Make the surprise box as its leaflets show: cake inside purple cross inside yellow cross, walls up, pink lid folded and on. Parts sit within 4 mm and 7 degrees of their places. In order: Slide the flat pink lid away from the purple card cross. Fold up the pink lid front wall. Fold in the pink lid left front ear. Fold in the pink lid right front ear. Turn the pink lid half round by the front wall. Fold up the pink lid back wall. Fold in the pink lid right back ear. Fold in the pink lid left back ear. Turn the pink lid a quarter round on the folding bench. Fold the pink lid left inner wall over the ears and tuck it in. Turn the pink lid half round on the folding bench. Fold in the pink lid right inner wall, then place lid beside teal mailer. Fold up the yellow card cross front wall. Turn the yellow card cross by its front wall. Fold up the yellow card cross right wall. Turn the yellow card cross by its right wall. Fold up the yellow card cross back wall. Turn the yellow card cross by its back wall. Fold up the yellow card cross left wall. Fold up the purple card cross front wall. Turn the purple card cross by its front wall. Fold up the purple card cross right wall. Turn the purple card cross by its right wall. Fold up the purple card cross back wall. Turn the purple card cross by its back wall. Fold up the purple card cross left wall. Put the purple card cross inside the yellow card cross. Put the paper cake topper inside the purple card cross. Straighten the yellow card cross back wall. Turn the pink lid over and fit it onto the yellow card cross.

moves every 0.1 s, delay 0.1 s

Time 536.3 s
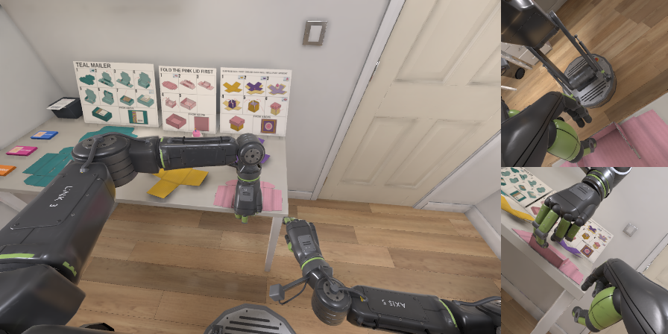C546 R527636316490581558487441580017t515525624i515569625m506544574r490540566l479539559e610602252 L494627331504593537509462592024t515473625i524434625m506433625r490460566l479461560e428563317 E506546

hold
R499498499 L499499499
hold
R499498499
R499499499
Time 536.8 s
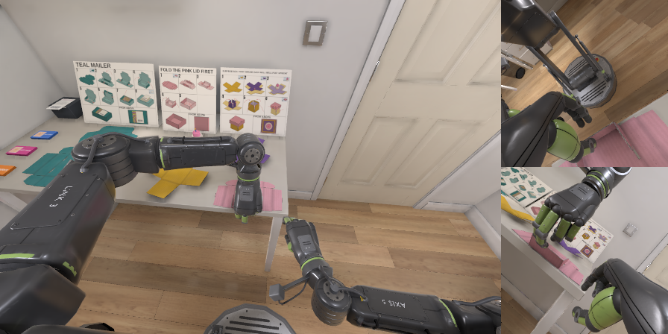C546 R527636316490581558487441580017t515525624i515569625m506544574r490540566l479539559e610602252 L494627331504593537508463592024t515473625i524434625m506433625r490460566l479461560e428563316 E506546

hold
hold
L499506503499500500500
L500513507498500500500e507503501
L501517508e509506501
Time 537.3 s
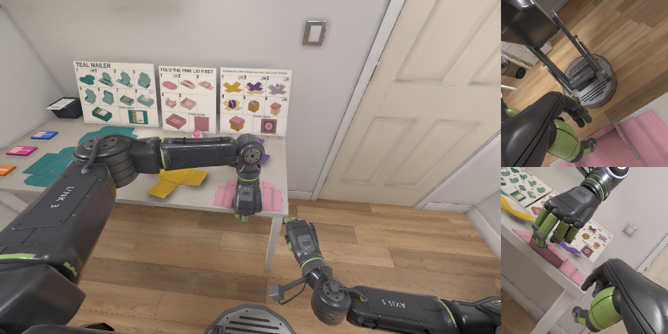C546 R527636316490581558487441580017t515525624i515569625m506544574r490540566l479539559e609603252 L494629332503593536508464593024t515473625i524434625m506433625r490460566l479461560e428564316 E506546

L500516507t500494500i500505500m500505500
L499510503500500500500
Lt500494500i500505500m500505500
L500499499t500494500i500505500m500505500
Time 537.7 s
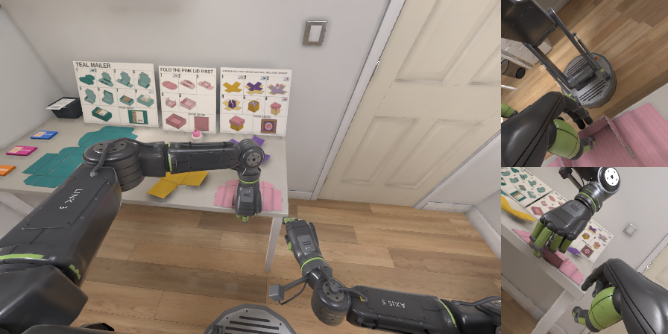C546 R527636316490581558487441580017t515525624i515569625m506544574r490540566l479539559e609603251 L494635334503594535508465593015t515468625i524438625m506437625r490460566l479461560e430566316 E506546

Lt500495500i500505500m500505500
Lt500495500i500505500m500505500
Lt500495500i500506500m500505500
Lt500494500i500505500m500505500
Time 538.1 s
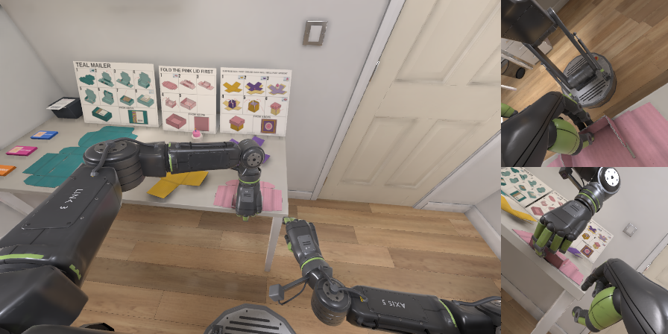C546 R527636316490581558487441580017t515525624i515569625m506544574r490540566l479539559e609603251 L494635334503594535508465593004t515462625i524444626m506443625r490460566l479461560e431566316 E506546

Li500505500m500505500
L499497499t500495498i499502499m500501499
L500497499500498500500t501490496i498504498m499503498r500499498l500500498
L507497499500486500500t502484493i498506496m499505496r500500497l500500497
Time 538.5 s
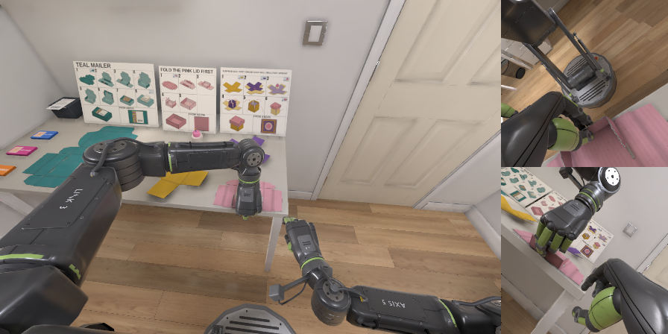C546 R527636316490581558487441580017t515525624i515569625m506544574r490540566l479539559e609602251 L494635334503594535508465593000t515460625i524447626m507446626r490460566l479461560e430566316 E506546

L515498499500473500500i498507497m499506496r500500497
L518499501500466500500m500507496r500500497l501500497
L519499503500465500500i498508497m500507497r500500497e510502501
L517499505500466500500r500500497l501499498e509501501
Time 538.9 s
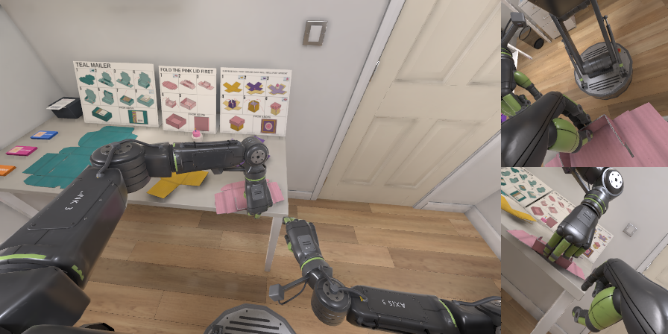C546 R527636316490581558487441580017t515525624i515569625m506544574r490540566l479539559e609603251 L500634335489594533471465589000t515458624i523446625m506446625r490460562l479461556e433568317 E506546

L516499508500466500500t501486495r500500497l500500498e507502500
L515500510500465499500e507500501
L513499512501465499500r500499497l500500498e505499501
L511498514501466500500
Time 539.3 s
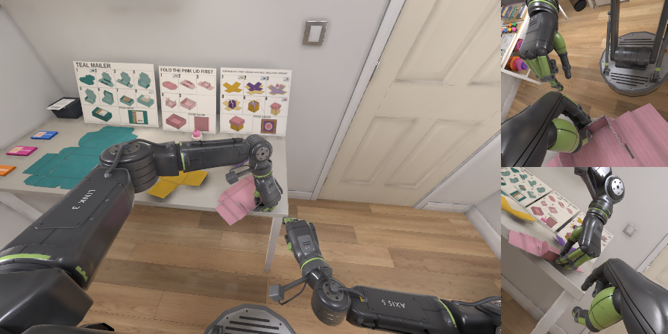C546 R527636316490581558487441580017t515525624i515569625m506544574r490540566l479539559e609603251 L507635338474594523430465563000t515458624i523446625m507446625r491460559l479461554e437568317 E506546

L509499514500466500500
L507499516500465500500r499499499l500499499
L505499517501465500500
L503499518501466500500
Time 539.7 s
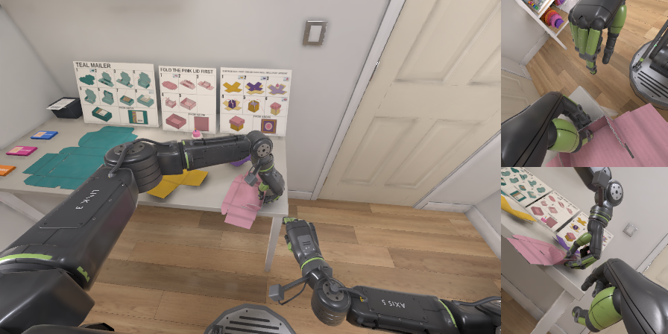C546 R527636316490581558487441580017t515525624i515569625m506544574r490540566l479539559e609603251 L510634345465594507408465519000t515458624i523446625m507446625r490459557l479460552e439568317 E506546

L500499518500466500500t502486495r500498499l500499499e502496501
L497499518500466500500e500494501
L495499517501465500500e498495501
L493499517501465500500
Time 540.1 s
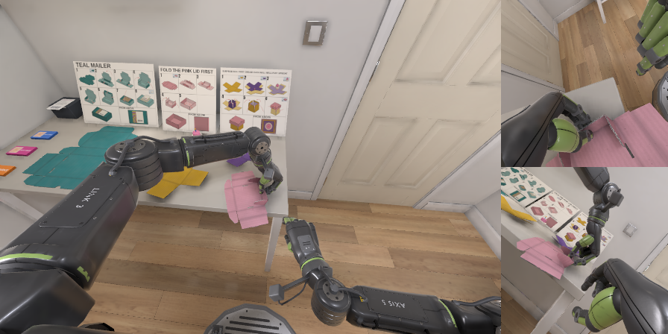C546 R527636316490581558487441580017t515525624i515569625m506544574r490540566l479539559e609603251 L511635352466593489411464472000t515458624i523446625m507446625r490457556l478459551e440567317 E506546

L491498516500466500500
L488498515500466500500
L486499513501465500500
L485499511501465500500e493495500
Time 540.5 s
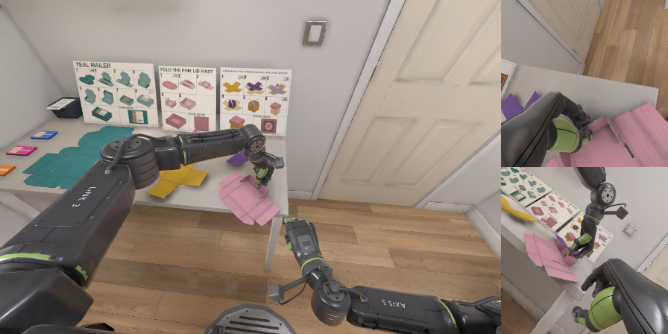C546 R527636316490581558487441580017t515525624i515569625m506544574r490540566l479539559e609603251 L507634359476593474437465431000t515458624i523446625m507446625r490457556l478459551e438566317 E506546

L484499509500465500500e494495500
L482499508500465500500e494497500
L483499505500468500500
L490500502500480500500
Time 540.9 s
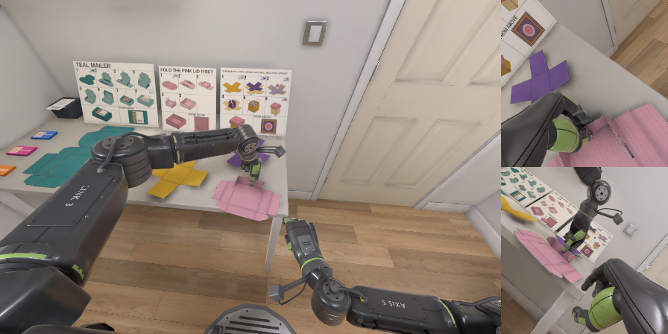C546 R527636316490581558487441580017t515525624i515569625m506544574r490540566l479539559e609603251 L500635363493594466480465409000t515458624i523446625m507446625r490457556l478459551e435564317 E506546

L496502500t501489496i499505498m499505497
Lt500496499i500502499m500502499
Lt500501500i500499500m500499500
Lt500503500i500497500m500497500
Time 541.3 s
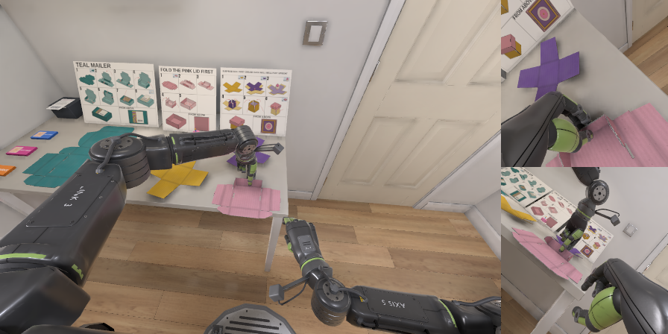C546 R527636316490581558487441580017t515525624i515569625m506544574r490540566l479539559e609603251 L499635363497594465491465407000t515459624i524446625m506445625r490457556l478459551e434565317 E506546

Lt500505500i500495500m500495500
Lt500512500i500489500m500489500r500502504l500500503
Lt500510500i500492500m500492500r500501503l500501503
Lr500502507l501502506
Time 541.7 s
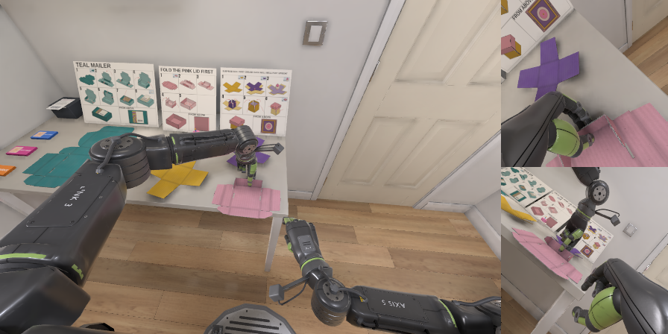C546 R527636316490581558487441580017t515525624i515569625m506544574r490540566l479539559e609603251 L499635363496594465491465407015t515467625i524438625m507437625r490458558l478459552e434565317 E506546

Lr500500504l500501504
Lr500500504l500500503
R497500499501500500500t501498500i500501500 L499496500r500500502l500500502
R486507500507500501500 L500484505r500500502
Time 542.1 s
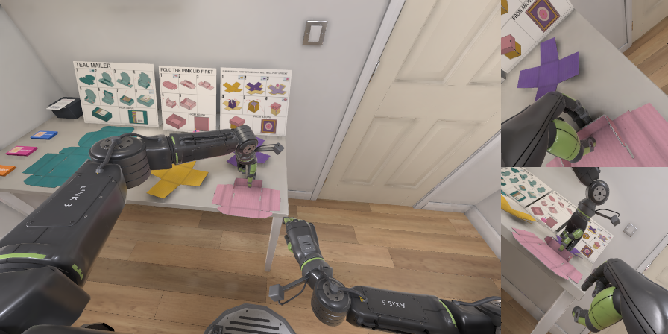C546 R527636316490581558487441580017t515525624i515570625m506544574r490540566l479539559e609603251 L499635363496594465491465407021t515471624i524435625m506435625r490459563l478460557e434565317 E506546

R474516500513500502500t500497500i500502500e474525500 L500474508501502499500t500499500r500501503l501501502
R467519500516500503500e467528501 L499479501502516497500i500501500m500501500r500500502
R466519500517500503500t500497500i500503500e464527501 L496491491503531496500i500499500m500499500r500501501
R466519500517500503500e462525501 L495497487504537495500t501495499i500502500m500502500r500500499
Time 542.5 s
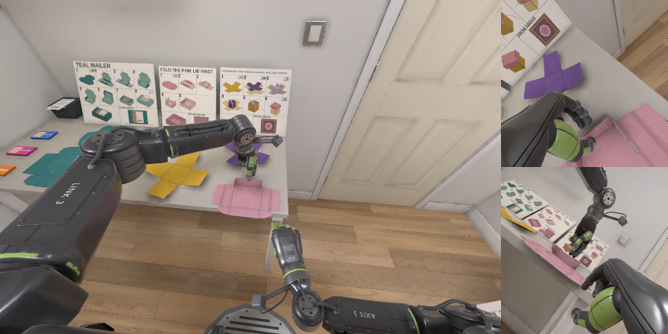C546 R516642317488568572489427567021t515522624i515571625m506544574r490540566l479539559e600611251 L499627365493594468475467409020t515471624i524436625m506435625r490459566l479461559e432562317 E506546

R466519500517500503500t500497500i500503500e459522502 L495498486504538494500t500499500r500501500
R467519501517500503500e456520504 L496497486503538494500t500496499
R469518501516500502500 L496498487503538494500t500502500i500499500m500499500
R481510501509500501500 L496498488504539494500t500497499i500502499m500501499
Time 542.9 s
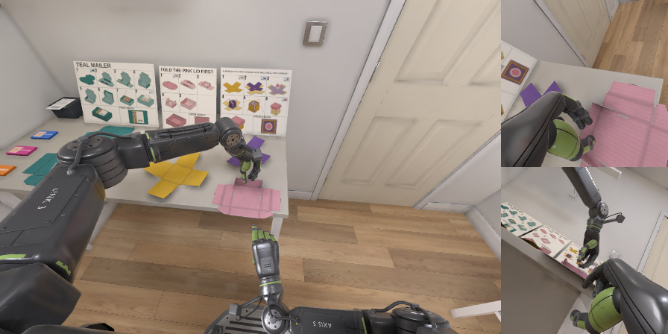C546 R501650318486547587493412547025t515519624i515575625m506544574r490540566l479539559e583621252 L497627360486597479427475436016t515468624i524437625m506437625r490460566l479461559e423563315 E506546

R494503500503500501500 L497498489504539494500t500502500i500499500m500499500
L498498488504539494500t500497500i500502500m500502500r500499499
L498498489504539494500t500500501m500502501r500499500e499506498
L498498490504538495500t500499500i500501500m500501500
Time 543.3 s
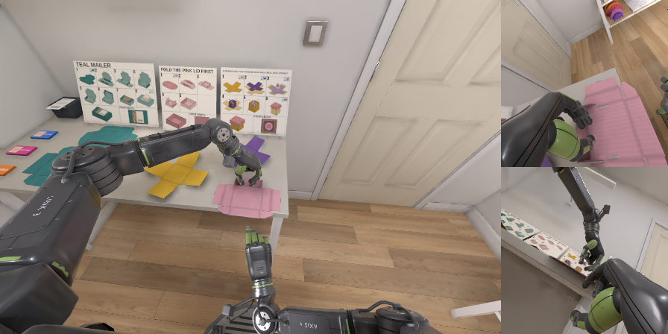C546 R498652318485542590494409541026t515519624i515575625m506544574r490540566l479539559e576623253 L496626355487599493402486487015t515467624i524438625m506437625r490460566l479461559e419568313 E506546

L499498490504536495500t500502500i500499500
L499499493502523497500t500496499i500502500m500502499r500500499l500500499
L500499497501508499500t500502500i500499500m500499500r500501500l500499500
Lt500496500i500502500m500502500
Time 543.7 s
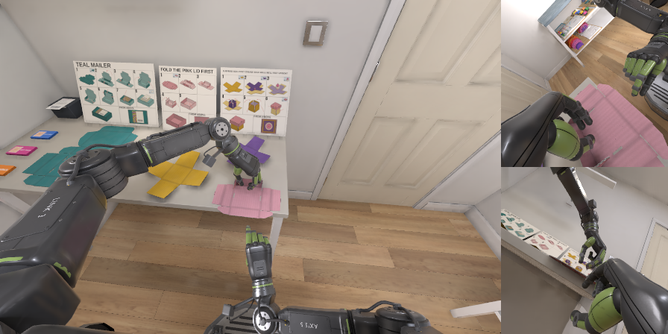C546 R498652318485542589494409542026t515519624i515575625m506544574r490540566l479539559e576623253 L495626353492600502404491527012t515466624i524439625m506439624r490459565l479461559e420570313 E506546

Lt501492498i499504499m500504499r500500497l500500498
Lt501487496i499506498m499506498l501500497
Lt500504501i500499501m500499501r500500501l500501501
R501499499 Lr500500502l500500502
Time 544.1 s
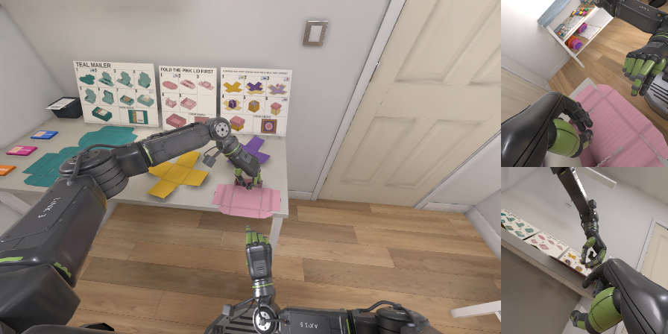C546 R498652318485542589494409542026t515519624i515575625m506544574r490540566l479539559e576623253 L495626353492600502404491527000t516457621i523443624m506443623r490460563l479461557e420570313 E506546

Li501496501
Lr500500501
hold
hold
L499515500500501500500
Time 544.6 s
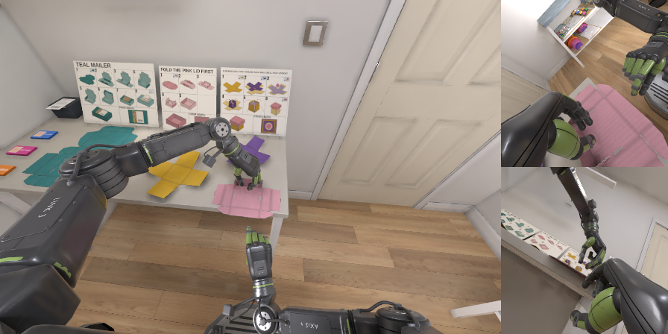C546 R498652318485542589494409542026t515519624i515575625m506544574r490540566l479539559e576623253 L495626353492600502404491527013t515467624i524439625m506439625r490460566l479461559e420570313 E506546

R500498502 L497529500500502500500
R499496515500501500500 L498530499500502500500
R498492526500502500500 L499520500
R499487519497502499500 L500510500
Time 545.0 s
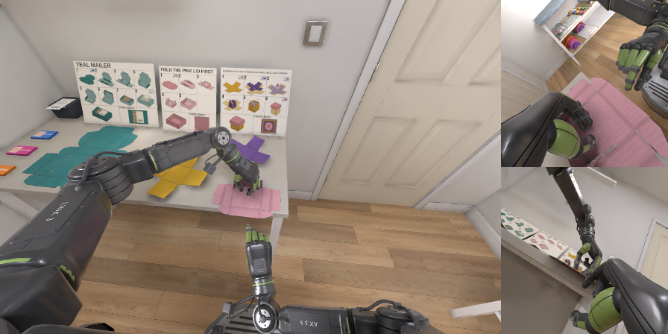C546 R498651321486542590494409542026t515519624i515575625m506544574r490540566l479539559e575623254 L495636353492600502405491529013t515467624i524439625m506439625r490460566l479461560e422575312 E506546

R500483506493501498500
R501481502489500498500 Lm500498501
R502482503486500498500i499503500e512494504 Li500497502m500497501
R502483505484500498500i499504500e510494507
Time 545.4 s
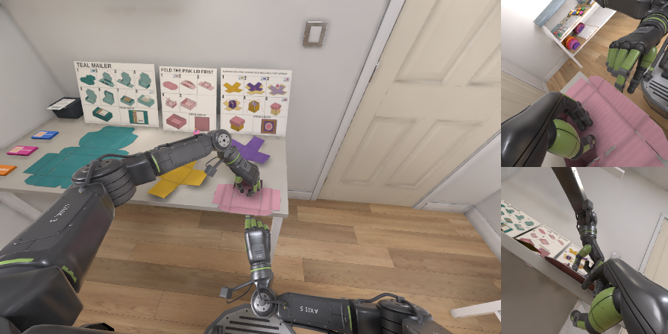C546 R498645326488551585493414551024t515519624i516572625m506544574r490540566l479539559e578622256 L495637353493600502405492529011t515467624i524441624m506441624r490460566l479461560e423576313 E506546

R502484507482500498500i499505500e507494508 Li500496502m500496501
R501486508482500497500e504494510 Li500495502m500497501
R502488510482500497500i499505500e501493514
R501491511482500498500i499505501 Li500494502m500498502
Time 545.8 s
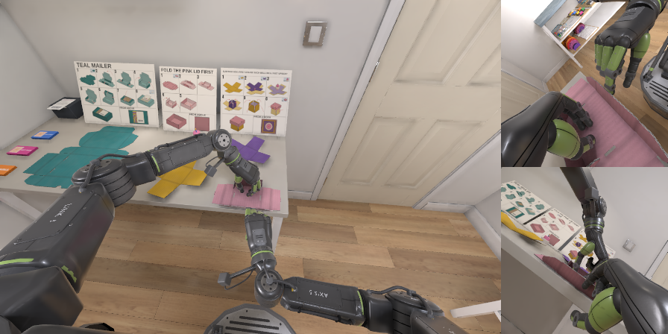C546 R499640328491571569490430571025t515519624i515573625m506544574r490540566l479539559e581619260 L495637353493600502405493529012t515467624i523441625m506439625r490460566l479461560e423576313 E506546

R501493513482500498500i499506501
R501496512483500497500 L498507500i500493502
R501498511485500497500 Li501493502
R501501509489500498500 Li501492502
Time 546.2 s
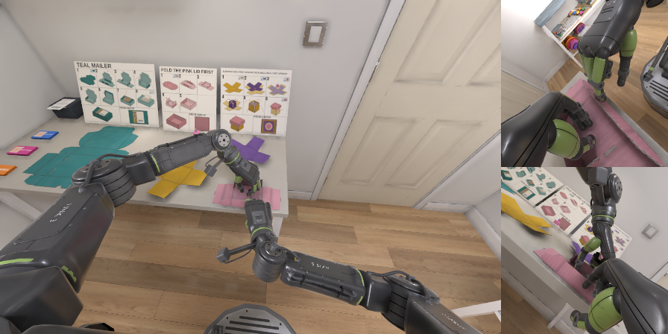C546 R499637332493587548488451586026t515519624i515574625m506544574r490540566l479539559e579616267 L495636354493600503405493529012t515467624i523441625m506439625r490460566l479461560e423576313 E506546

R502503507492500499500 Lm501497501
R502503505494500499500i500505500 Li502491502
R501503504495500499500
R501504503
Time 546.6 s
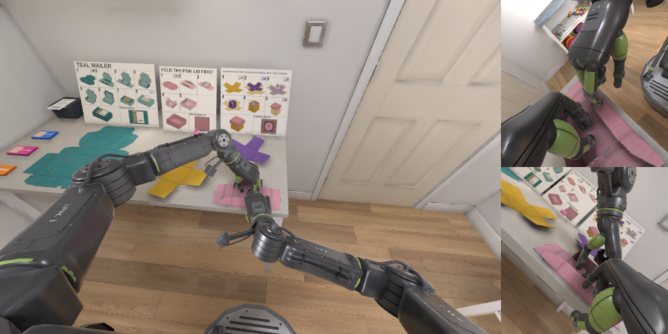C546 R499637334495593537487463592025t515519624i515574625m506544574r490540566l479539559e578614271 L495636354493600503405492529013t515467624i523441625m506439625r490460566l479461560e423576313 E506546

R501504501498501500500 Li502491503m500497502
R500500494i499507501e501499501
R499497486i499507501 Li502490503
R498501479i500505501
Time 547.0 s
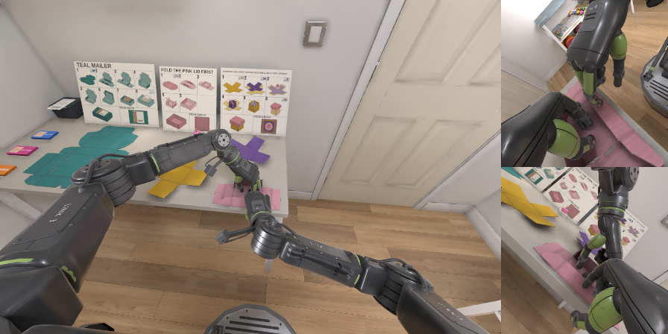C546 R499636334495594534487466593027t515518624i515576625m506544574r490540566l479539559e578614272 L495636354493600503405492529013t515467624i523441625m507439625r490460566l479461560e423576313 E506546

R494507477t500505500i500497500 Li502489502
R477506488499505500500i500490500
R458502501498509500500i500489499e446508509
R448499507498510500500t500503500e434502513
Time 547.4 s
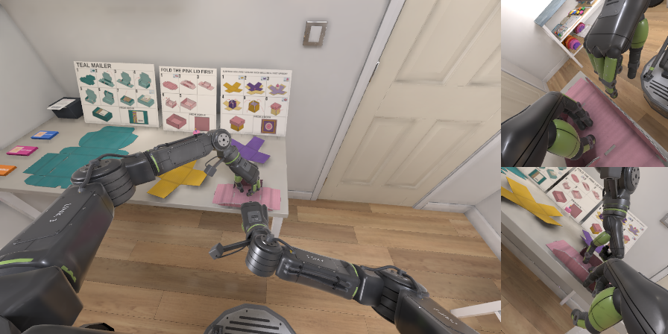C546 R494638326496594533490466594023t515522624i514576626m506544574r490540566l479539559e572617269 L495636354493600503405492529013t515467624i523441625m507439625r490460566l479461560e422576313 E506546

R451498508498509499500t500504500i501495499e439495514 Li502488502
R470499504499506500500t500501500i500499500e463493510 Lm500498501
R491499501t500504499i501494499r500500499
Rt500499500i500501500r500501500
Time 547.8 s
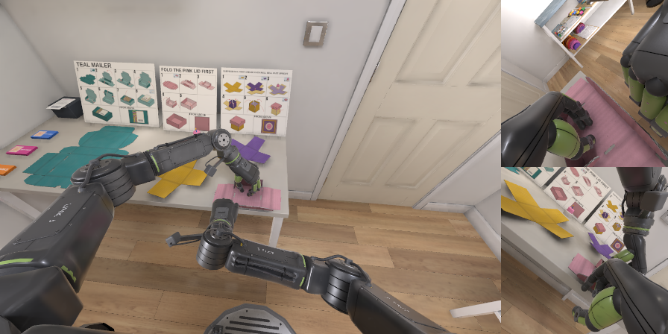C546 R476638329501595531501469595016t515525624i515569625m506544574r490540566l479539559e550616274 L495636354493600503405493529014t515467624i524439625m507438625r490460566l479461560e423576312 E506546

R502499499500500500500i500501500 Li502490503
hold
Li502489503m500499502
hold
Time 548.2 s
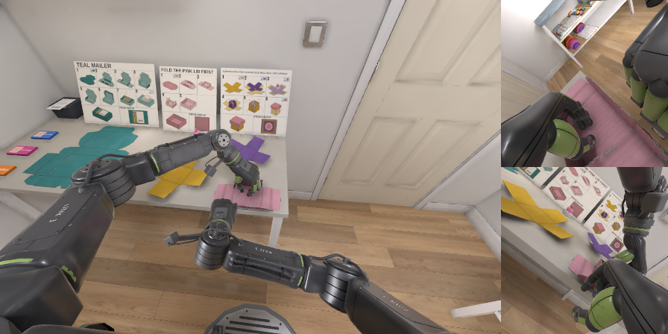C546 R476638329501595531502469595016t515525624i515569625m506544574r490541566l479539559e549616274 L495637354493600503405493529014t515467624i524440625m507438625r490460566l479461560e423576312 E506546

Lm499499501
R502500500
R502500501 Lm499499501
Lm500499501
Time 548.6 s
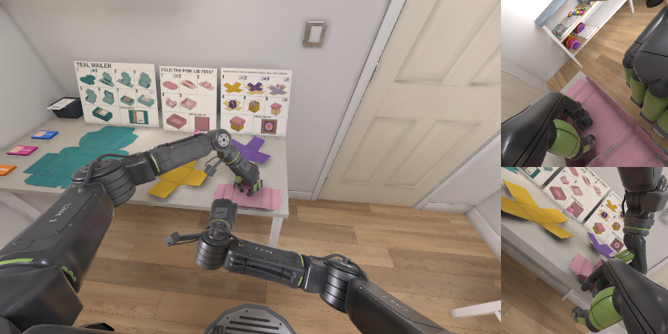C546 R476638329501595531502469595017t515525624i515569625m506544574r490541566l479539559e550616274 L495636354493600503405493529014t515468624i524439625m506438626r490460566l479461560e423576312 E506546

Li502488503
hold
Li502488502
R500498504e500497505 Li502488502
R498495512e500489514 Lm501500500
R499494517500499500500e502484520
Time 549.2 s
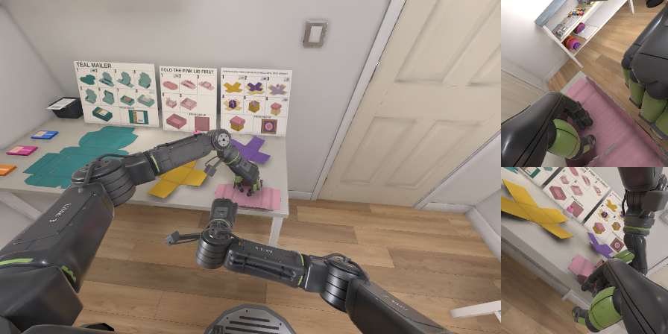C546 R476638330501595531502469595017t515525624i515569625m506544574r490541566l479539559e550615275 L495636354493600503405493529014t515468624i524439625m506438626r490460566l479461560e423576312 E506546

R504493518e506483521
R510494515e511487516
R515494511e513493508
R517496506e514498502
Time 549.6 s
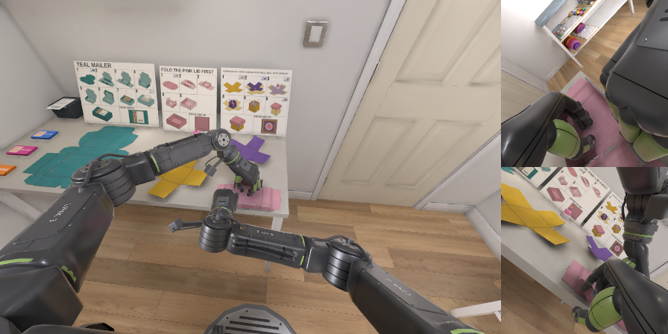C546 R477636337500595531501469595017t515525624i515569625m506544574r490541566l479539559e552609283 L495636354493600503405493529014t515468624i524439625m507439626r490460566l479461560e423575312 E506546

R517498501i499501501e515500500
R517499498t500504500i499497500 Lm500499500
R516500497i500496500
R511501497t500504500i500499500
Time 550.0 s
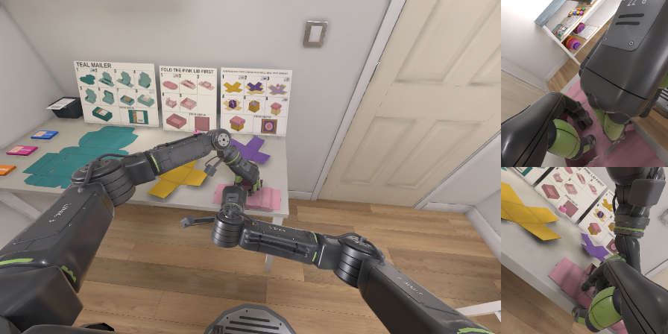C546 R484635338500595531501469595016t515525624i515569626m506544574r490541566l479539559e559608283 L495636354493600503405493529013t515468624i524439625m507439625r490460566l479461560e423575312 E506546

Rt500504500i500501500
Rt500501500i500497500 Lm499500500
R501499500t500506499i501491498m500500498r500500498l500500499
Rt501510497i502486496m500500497r500500497l501500497
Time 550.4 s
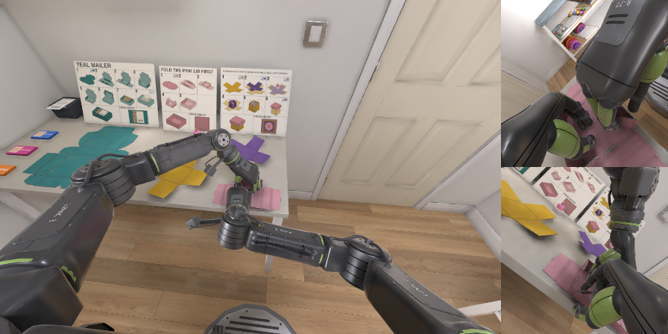C546 R487635338500595531501469595011t515530624i515567626m506544574r490541566l479539559e561609283 L495636354493600502405493529014t515468624i524439625m506439625r490460566l479461560e423575312 E506546

Rt501514496i502484495m500500497 Li502488503
Rt501510496m500500497r500500497l501501497 Lm501500500
Rt500504499i500498500m500500497r500500497l501500498
Rt500504499i500498500m500500497l500500498
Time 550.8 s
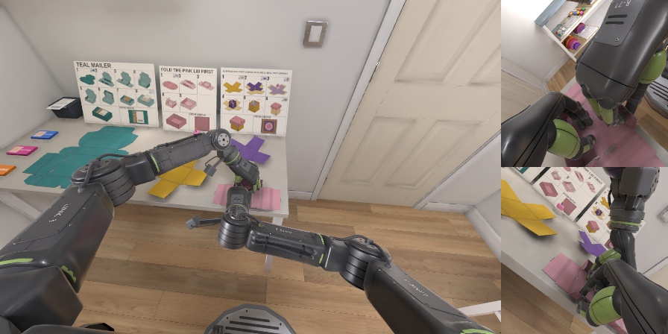C546 R487635338500595531501469595000t516539622i517554622m506544570r490541563l479539556e561609283 L495636354493600502405493529014t515468624i524439625m506439625r490460566l479461560e423575312 E506546

Rt500503500 Li502487502
Rt500501499i500499499m500500501r500500501l500501500
Rt500499499i500501499l500500501
Rt500498500
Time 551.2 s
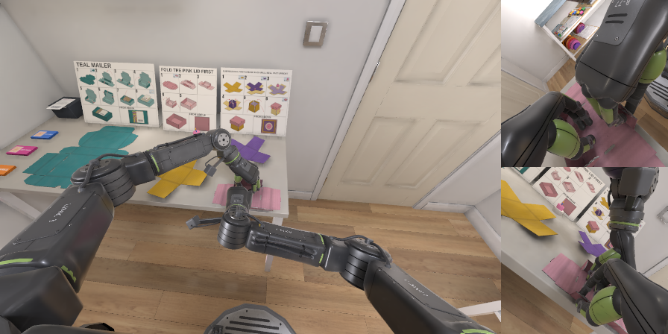C546 R487635338500595531501469595000t515538622i517555623m506544569r491540561l479540555e561609283 L495636354493600502405493529014t515468624i524439625m507439625r490460566l479461560e423575312 E506546

Ri500501500
Rt500499500
R500499500t500497500i500504501 Lm499500500
R493499501
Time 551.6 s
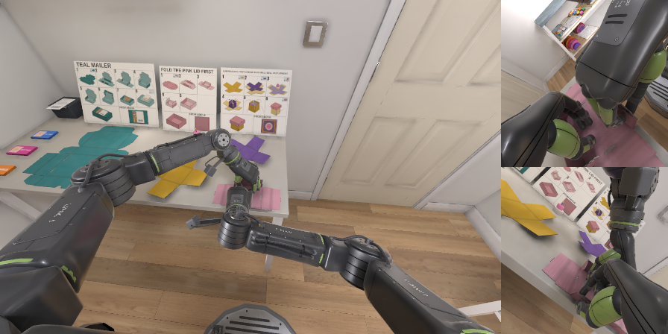C546 R487635338500595531501469595000t515536622i517557623m506544570r491540562l479540556e561609283 L495636354493600502405493529014t515468624i524439625m507439625r490460566l479461560e423575312 E506546

R486498502
R480499499e480497504
R479502493t500498500i499501500m500500501r500500501l500500501e481495505
R486507478t500495501i499505501m500500502r500500502l500500502e489502498 Li502488503
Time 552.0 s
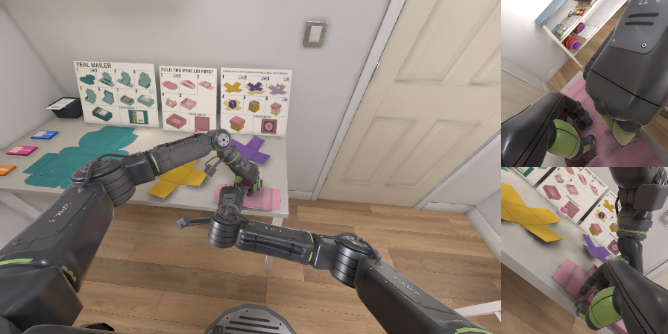C546 R480635338500595531501469595003t515534622i517560623m506544570r491540562l479540556e556608284 L495636354493600502405493529014t515468624i524439625m506439625r490460566l479461560e423576312 E506546

R499511467t500493502i499506502m500500502e501510490 Lm501500500
R523508473t500494502i499506502m500500502r499500502l500500502e522510489
R544502487t500496501i499504501m500500502r499500502l500500502e542504491
R553499495i500503500e551499491
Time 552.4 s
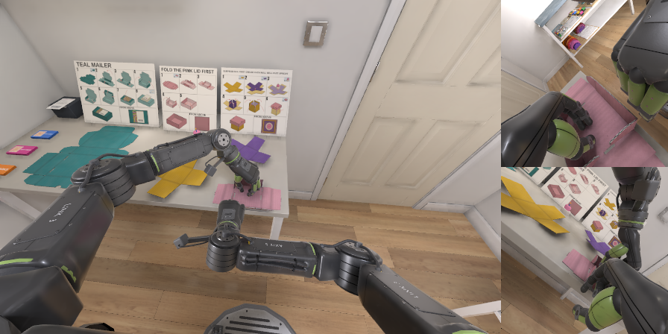C546 R484639327500595531501469595013t515527624i515566625m507544572r490540564l478539558e557611281 L495636354493600502405493529014t515468624i524438625m507439625r490460566l479461560e423575312 E506546

R554499496t500498500i500502500m500500502e552496490
R553499495r500500501e552493487
R549499495e548491485
R531499497
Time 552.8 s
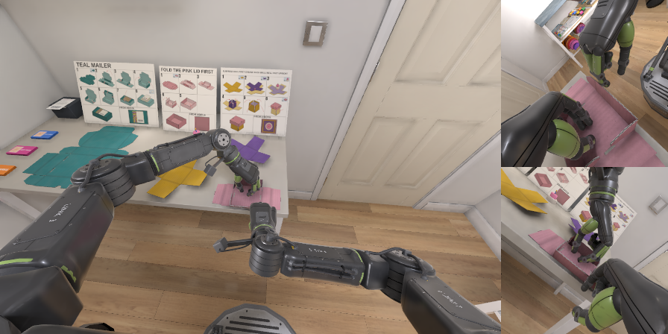C546 R507638325500595531501469595016t515525624i515568625m507544574r490540566l478539559e580609276 L495636354493600502405493529013t515468624i524439625m507439625r490460566l479461560e423576312 E506546

hold
hold
hold
Li502487503
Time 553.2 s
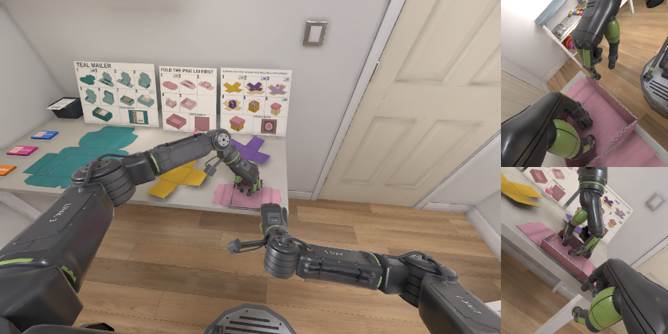C546 R512638325500595531501469595017t515525624i515569625m507544574r490540566l478539559e587608274 L495636354493600502405493529013t515468624i524439625m507439625r490460566l479461560e423576312 E506546

hold
R503498503
R506496510
R506494515 Li502486503
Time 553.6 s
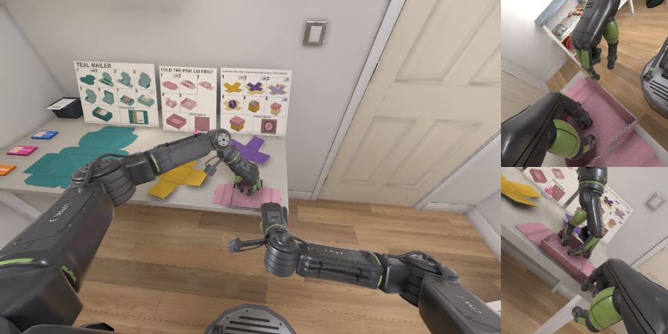C546 R512638326500595531501469595017t515525624i515569625m507544574r490540566l478539559e587607274 L495636354493600502405493529013t515468624i524439626m507439625r490460566l479461560e423575312 E506546

R501492516
R495492515 L499508498
R490494513
R487496510i499501500e487497511
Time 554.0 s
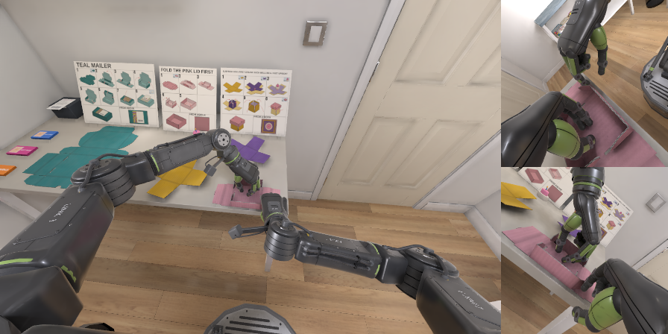C546 R512635333500595531501469595016t515525624i515568625m507544574r490540566l478539559e587605276 L495636354493600502405493529013t515468624i523440626m507439625r490460566l479461560e423575312 E506546

R484497506 Li503486502
R483499503t500504500i500496500
R482502501
R487503500t500504500i501500500
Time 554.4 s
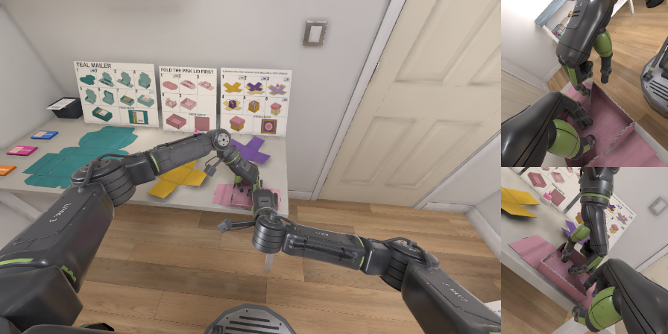C546 R505635335500595531501469595014t515526624i515567625m507544574r490540566l478539559e581605280 L495636354493600502405493529014t515468624i524439625m507439625r490460566l479461560e423575312 E506546

R494501499t500503500i500502500
Rt500503500
Rt500503500
Rt500503500 Li502487502
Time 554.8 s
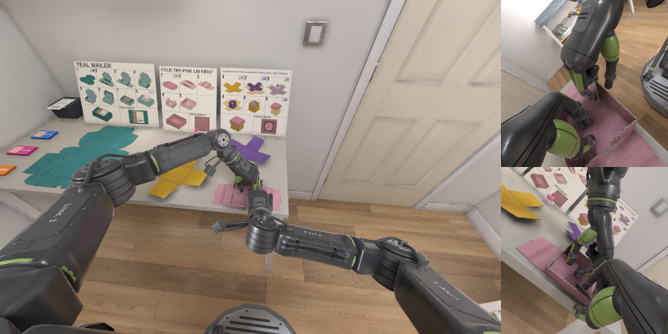C546 R502635335500595531501469595010t515531624i515568625m507544574r490540566l478539559e577606281 L495636354493600502405493529014t515468624i524439625m507439625r490460566l479461560e423576312 E506546

Rt500503500
Rt500503500 Li502487503
Rt500503500
Rt500503500
Rt500503500 Li502487503
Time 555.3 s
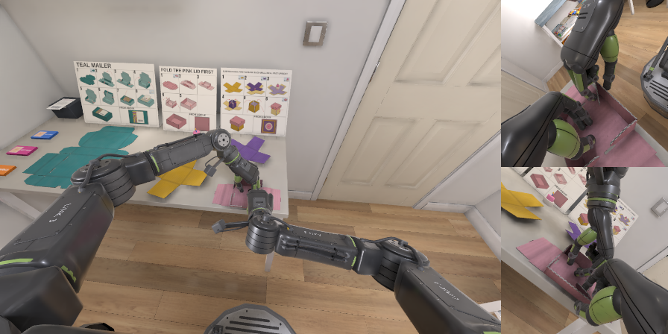C546 R502635335500595531501469595006t515535624i515568625m507544574r490540566l478539559e577606281 L495636354493600502405493529014t515468624i524439625m507439625r490460566l479461560e423576312 E506546

Rt500503500
Rt500503500
Rt499503500
Rt499503500
